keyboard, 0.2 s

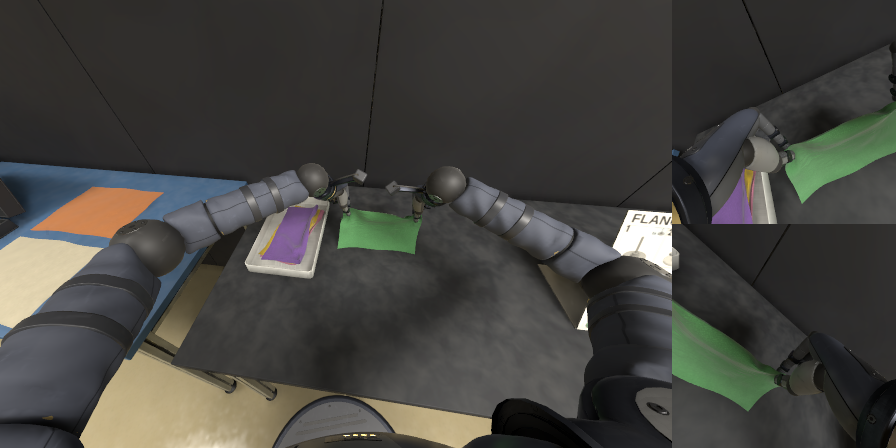R 237 463 481, 8 100 2, 15 -3 99, 0, tips 14 39 125, 16 52 126, 6 45 63, -10 43 56, -22 42 51. L 35 464 510, 31 95 -1, -14 3 -99, 0, tips 16 -38 125, 17 -52 126, 7 -45 62, -10 -42 56, -22 -42 51. Base. Head -8 46. Camera 582, 0 72 70, 100 0 0

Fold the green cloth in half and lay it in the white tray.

R> a1 r13 s9 i1 L> a2 r12 s10
